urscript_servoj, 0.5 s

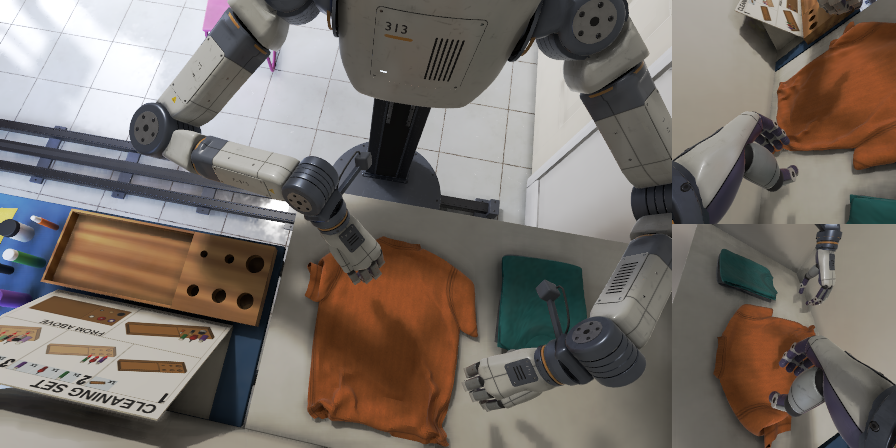R joints 53 41 -65 128 53 -71 23, 421 -42 138, 0 0 -100, 57 82 0, 40, tips 15 19 124, 21 75 125, 4 74 125, -12 75 122, -28 77 109. L joints 49 47 -46 93 78 -67 -36, 593 223 128, 13 6 -99, -44 90 0, 34, tips 15 -22 124, 21 -71 125, 4 -72 125, -12 -73 121, -28 -74 109. Torso joints 691. Base. Camera 600 -39 893, -29 -8 -95, -19 98 -2
servoj([0.9290, 0.7191, -1.1383, 2.2323, 0.9332, -1.2378, 0.4018]) # right
rq_move(148) # right
set_thumb([0.015, 0.019, 0.124]) # right
set_index([0.021, 0.075, 0.125]) # right
set_middle([0.004, 0.074, 0.125]) # right
set_ring([-0.012, 0.075, 0.122]) # right
set_little([-0.028, 0.077, 0.109]) # right
servoj([0.8600, 0.8287, -0.8001, 1.6280, 1.3568, -1.1655, -0.6226]) # left
rq_move(164) # left
set_thumb([0.015, -0.022, 0.124]) # left
set_index([0.021, -0.071, 0.125]) # left
set_middle([0.004, -0.072, 0.125]) # left
set_ring([-0.012, -0.073, 0.121]) # left
set_little([-0.028, -0.074, 0.109]) # left
set_torso([0.691])
set_base([0.000, 0.000, 0.0000])

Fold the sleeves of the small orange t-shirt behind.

servoj([0.9574, 0.4902, -1.2036, 2.1195, 0.8614, -1.2783, 0.4204]) # right
set_middle([0.004, 0.075, 0.125]) # right
servoj([0.9478, 0.6731, -0.8216, 1.3427, 1.3724, -1.1581, -0.8968]) # left
rq_move(163) # left
set_index([0.021, -0.071, 0.126]) # left
set_base([0.000, 0.000, 0.0001])
